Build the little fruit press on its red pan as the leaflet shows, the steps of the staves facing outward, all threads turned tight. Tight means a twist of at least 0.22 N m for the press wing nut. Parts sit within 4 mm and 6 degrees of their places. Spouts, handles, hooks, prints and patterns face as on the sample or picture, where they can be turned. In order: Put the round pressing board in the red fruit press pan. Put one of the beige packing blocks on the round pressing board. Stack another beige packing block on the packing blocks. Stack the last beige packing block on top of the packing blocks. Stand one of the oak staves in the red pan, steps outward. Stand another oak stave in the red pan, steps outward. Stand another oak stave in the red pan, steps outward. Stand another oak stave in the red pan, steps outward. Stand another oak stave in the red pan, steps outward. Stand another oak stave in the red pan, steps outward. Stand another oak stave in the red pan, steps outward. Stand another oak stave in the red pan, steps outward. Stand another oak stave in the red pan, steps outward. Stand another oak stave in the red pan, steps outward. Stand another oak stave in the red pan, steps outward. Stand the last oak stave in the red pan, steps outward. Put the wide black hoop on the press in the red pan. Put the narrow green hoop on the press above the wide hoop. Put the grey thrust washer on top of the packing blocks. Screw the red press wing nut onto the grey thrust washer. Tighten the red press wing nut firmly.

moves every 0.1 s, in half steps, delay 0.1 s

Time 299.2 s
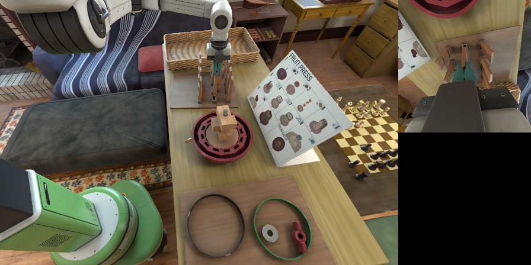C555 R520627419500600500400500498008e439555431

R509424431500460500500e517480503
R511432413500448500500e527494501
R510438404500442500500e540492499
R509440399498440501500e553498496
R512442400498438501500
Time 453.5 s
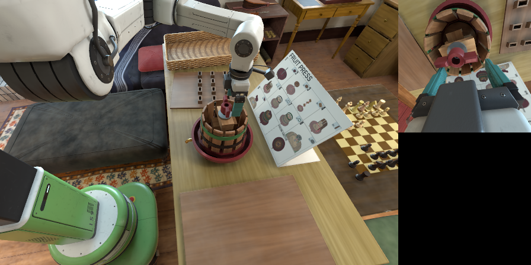C555 R531621362500600500494500600094e457552397

R449500486500476500500
R435500496500474500500
R421500512500474500500
R428500537500472500500e408492490
R448500555498472501500e424488489
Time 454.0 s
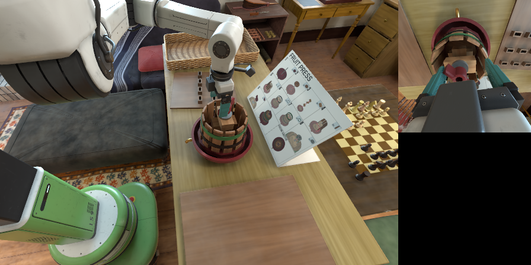C555 R516621362500600500471500596094e441553396

R475500566498470501500
R499502566501468502500
R528502551501464502500
R549500532500462500500
R558500504502460499500
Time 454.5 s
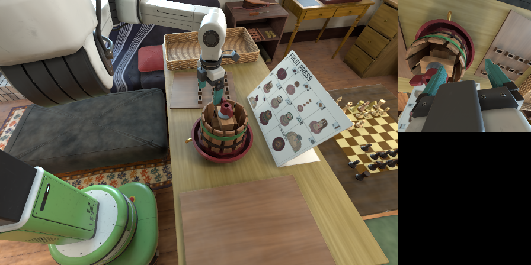C555 R511621377499600500445500584094e431552395

R559500477502458499500
R549500445500454500500
R533500424500452500500
R507502411502450499500e533520499
R482502406502448499500
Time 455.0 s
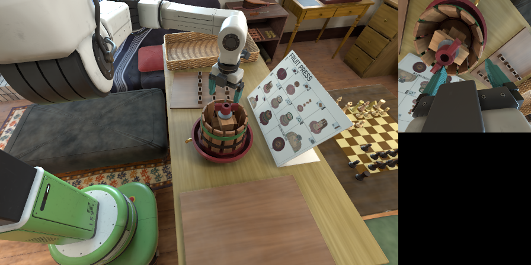C555 R524621369499600500417500555094e446557396

R455500412500446500500
R437500425497442499500
R426500451500440500500
R424500477500438500500
R436500505500436500500
